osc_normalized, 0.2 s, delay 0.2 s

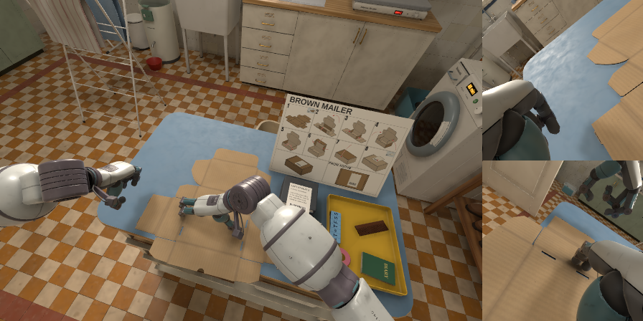R 579 -111 2, 0 1 -100, 4 100 1, 119, tips 21 -40 133, 30 156 135, 6 157 135. L 575 166 70, -6 8 -100, -100 -1 5, 28, tips 24 -25 133, 25 -92 135, 8 -54 93. Base. Camera 309 -257 730, 60 12 -79, 26 -97 5

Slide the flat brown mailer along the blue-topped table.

[0.017, 0.157, 0.000, 0.000, 0.000, 0.000, -1.00, 0.000, 0.000, 0.000, 0.000, 0.000, 0.000, 0.000, 0.000, 0.000, 0.000, 0.000, 0.000, 0.000, 0.000, 0.000, 0.53, 0.000, 0.000, 0.000, 0.000, 0.000, 0.000, 0.000, 0.000, 0.000, 0.000, 0.000, 0.000]
